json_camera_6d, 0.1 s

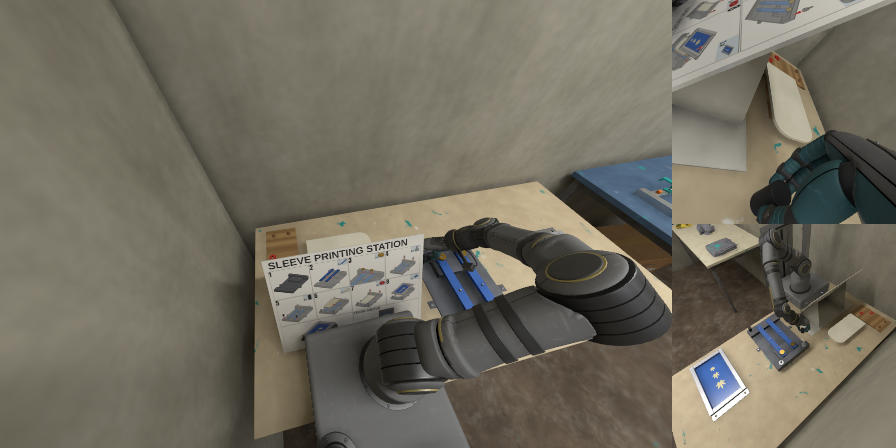R 285 113 737, -1 64 77, -89 -36 29, 15, tips 13 23 104, 18 51 105, 4 49 105. Base. Camera 737, 0 -64 -77
{"arm": {"position": [0.285, 0.113, 0.737], "rotation": [-0.465, 0.678, -0.569, -0.885, -0.363, 0.292], "gripper": 0.015, "thumb": [0.013, 0.023, 0.104], "index": [0.018, 0.051, 0.105], "middle": [0.004, 0.049, 0.105]}, "base": [0.000, 0.000, 0.000]}

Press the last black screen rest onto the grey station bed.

{"arm": {"position": [0.331, 0.161, 0.700], "rotation": [-0.465, 0.676, -0.572, -0.885, -0.359, 0.296], "gripper": 0.000, "thumb": [0.014, 0.034, 0.101], "index": [0.017, 0.044, 0.103], "middle": [0.004, 0.046, 0.103]}, "base": [0.000, 0.000, 0.000]}
